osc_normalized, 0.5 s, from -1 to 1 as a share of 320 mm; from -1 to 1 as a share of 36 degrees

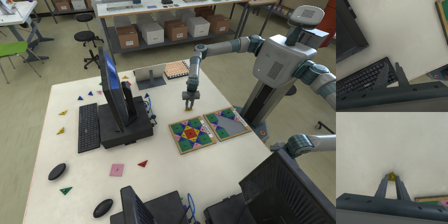R 706 -168 21, 1 0 -100, -91 42 -1, 26. L 601 481 90, 1 0 -100, -49 -87 0, 26. Base. Camera 1279 476 959, -33 -56 -76, -87 50 0

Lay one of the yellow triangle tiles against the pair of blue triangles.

[-0.001, 0.001, 0.001, -0.004, 0.004, 0.000, 0.89, 0.000, 0.000, 0.000, 0.000, 0.000, 0.000, 0.60, 0.000, 0.000, 0.000]
